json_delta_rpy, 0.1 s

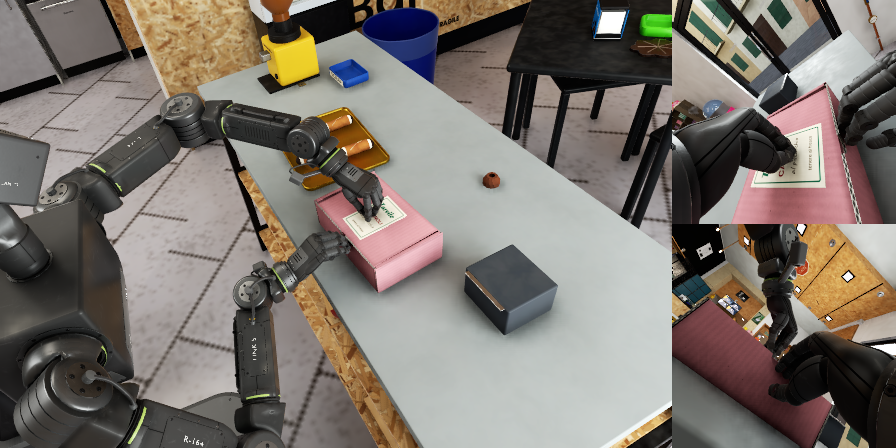R 541 26 54, 86 14 -50, 49 9 87, 16, tips 13 25 105, 18 54 106, 3 53 105, -10 54 102, -23 56 92. L 621 54 85, 12 -17 -98, -55 81 -21, 0, tips 12 -39 103, 18 -43 106, 4 -41 104, -11 -43 102, -23 -44 91. Base. Camera 379 -653 812, 17 69 -70, 92 -36 -13

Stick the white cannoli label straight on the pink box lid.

{"left": {"position": {"x": -5.6, "y": -0.1, "z": -0.2}}}
